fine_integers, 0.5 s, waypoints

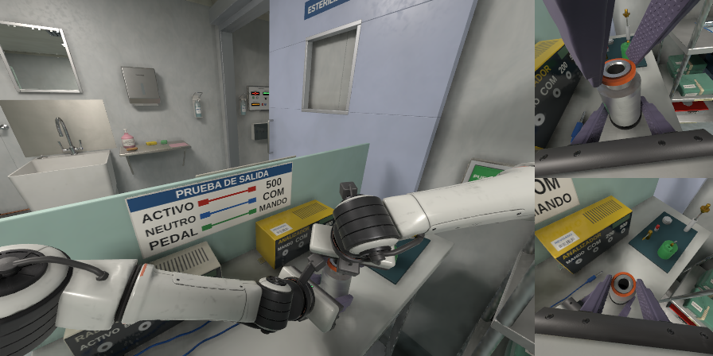R 451 -291 1015, 50 -34 -80, -57 -82 0, 53. L 453 -292 915, 33 -76 -56, -92 -40 0, 67. Base. Camera 159 -27 1368, 89 -27 -38, -29 -96 0
45100,-29070,101541,26822,-8307,9040,5286,45287,-29155,91517,20092,-13092,10597,6736,0,0,0

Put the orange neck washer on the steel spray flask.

45119,-29087,100264,26834,-8299,9041,6586,45276,-29137,91609,20086,-13070,10628,5937,9,-1,2
